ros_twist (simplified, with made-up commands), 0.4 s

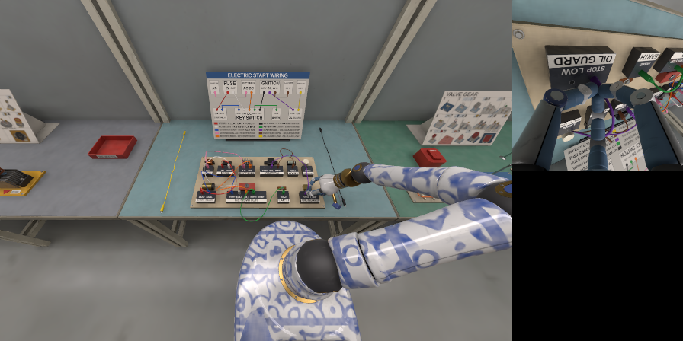R 385 -97 70, 18 48 -86, 30 81 51, 2, tips 0 -8 146, 7 6 144, -8 5 144. Base. Head 0 55. Camera 12 151 769, 57 0 -82, 0 -100 0

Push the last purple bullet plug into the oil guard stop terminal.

twist: {linear: {x: 0.001, y: 0.003, z: 0.016}, angular: {x: 0.00, y: 0.00, z: 0.00}}
gripper: {position: 0.000}
thumb: {thumb_x: 0.000, thumb_y: 0.000, thumb_z: 0.000}
index: {index_x: 0.000, index_y: 0.003, index_z: -0.001}
middle: {middle_x: 0.000, middle_y: 0.000, middle_z: 0.000}
cmd_vel: {linear: {x: 0.000, y: 0.000}, angular: {z: 0.000}}
head: {pan: 0.00, tilt: 0.00}
